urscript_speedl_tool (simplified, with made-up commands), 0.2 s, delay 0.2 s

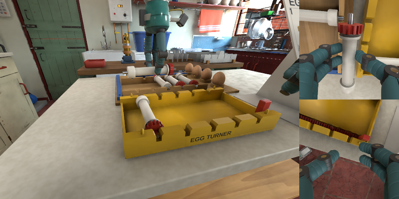R 214 48 173, -9 92 39, 81 -15 57, 32, tips 0 -25 145, 12 24 147, -12 24 146. L 17 66 352, 1 100 -1, 27 -1 -96, 16, tips 0 17 145, 12 -17 146, -12 -17 147. Base. Head 22 25. Camera 170, 0 42 91, 100 0 0

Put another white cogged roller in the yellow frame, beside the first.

right: speedl(in_tool([0.000, 0.000, 0.000, 0.00, 0.00, 0.00]), a=5)
right: rq_move(190)
right: set_thumb([0.000, 0.000, 0.000])
right: set_index([0.000, 0.000, 0.000])
right: set_middle([0.000, 0.000, 0.000])
left: speedl(in_tool([0.040, 0.105, 0.004, -0.03, -0.01, 1.60]), a=5)
left: rq_move(251)
left: set_thumb([0.000, 0.000, 0.000])
left: set_index([0.000, 0.000, 0.000])
left: set_middle([0.000, 0.000, 0.000])
set_base([0.000, 0.000, 0.00])
set_head([0.00, 0.00])
